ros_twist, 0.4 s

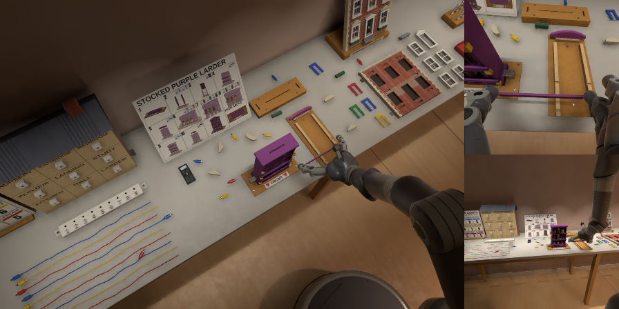R 678 -241 98, 69 -16 -71, -21 -98 2, 138, tips 0 -82 176, 30 100 174, 0 80 179, -30 99 174. Base. Camera 545 342 1300, 28 -26 -92, -68 -74 0

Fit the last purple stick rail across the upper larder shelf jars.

twist: {linear: {x: 0.042, y: 0.197, z: 0.103}, angular: {x: -0.03, y: -0.01, z: 0.00}}
gripper: {position: 0.123}
thumb: {thumb_x: 0.000, thumb_y: 0.000, thumb_z: 0.000}
index: {index_x: 0.000, index_y: 0.000, index_z: 0.000}
middle: {middle_x: 0.000, middle_y: 0.000, middle_z: 0.000}
ring: {ring_x: 0.000, ring_y: 0.000, ring_z: 0.000}
cmd_vel: {linear: {x: 0.000, y: 0.000}, angular: {z: 0.000}}
